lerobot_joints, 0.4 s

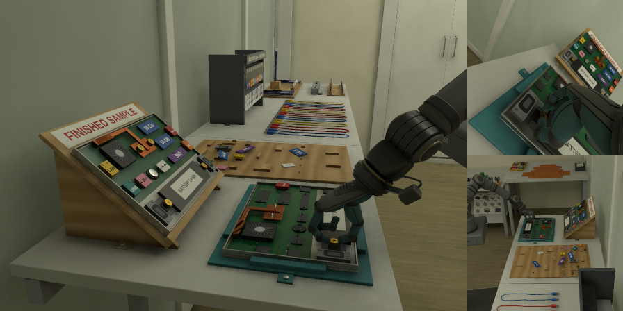R joints -75 66 -44 89 17 17 54, 494 293 786, 0 0 -100, 98 -17 0, 5, tips 13 26 91, 16 49 92, 6 38 59. Torso joints 557. Base. Camera 622 885 1124, 6 -95 -30, -100 -6 -1
{"j1.pos": -74.7, "j2.pos": 65.7, "j3.pos": -43.7, "j4.pos": 89.4, "j5.pos": 16.6, "j6.pos": 17.4, "j7.pos": 53.6, "grip.pos": 6, "thumb_x.pos": 12.6, "thumb_y.pos": 25.9, "thumb_z.pos": 90.9, "index_x.pos": 16.4, "index_y.pos": 49.2, "index_z.pos": 92.4, "middle_x.pos": 5.6, "middle_y.pos": 37.7, "middle_z.pos": 58.6, "t1.pos": 556.7, "forward.pos": 0.0, "left.pos": 0.0, "turn_left.pos": 0.0}

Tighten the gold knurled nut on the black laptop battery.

{"j1.pos": -74.7, "j2.pos": 65.9, "j3.pos": -43.6, "j4.pos": 89.3, "j5.pos": 16.6, "j6.pos": 17.4, "j7.pos": 53.7, "grip.pos": 10, "thumb_x.pos": 16.4, "thumb_y.pos": 23.9, "thumb_z.pos": 90.1, "index_x.pos": 15.1, "index_y.pos": 53.3, "index_z.pos": 91.7, "middle_x.pos": 5.6, "middle_y.pos": 37.7, "middle_z.pos": 57.8, "t1.pos": 556.6, "forward.pos": 0.1, "left.pos": 0.1, "turn_left.pos": 0.0}
